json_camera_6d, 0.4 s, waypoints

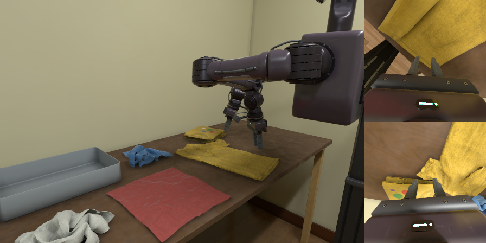R 258 36 1378, -24 91 33, -36 23 -90, 39. L 349 106 1093, 18 95 26, -10 -24 96, 30. Base. Camera 1271, 2 -97 -25
{"right": {"position": [0.258, 0.036, 1.378], "rotation": [0.901, 0.335, -0.276, -0.362, 0.230, -0.903], "gripper": 0.039}, "left": {"position": [0.349, 0.106, 1.093], "rotation": [-0.978, 0.203, -0.046, -0.096, -0.244, 0.965], "gripper": 0.030}, "base": [0.000, 0.000, 0.000]}

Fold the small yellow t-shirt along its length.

{"right": {"position": [0.248, 0.055, 1.403], "rotation": [0.808, 0.435, -0.397, -0.520, 0.209, -0.828], "gripper": 0.036}, "left": {"position": [0.425, 0.123, 1.140], "rotation": [-0.909, 0.091, 0.406, 0.380, -0.217, 0.899], "gripper": 0.030}, "base": [0.000, 0.000, 0.000]}
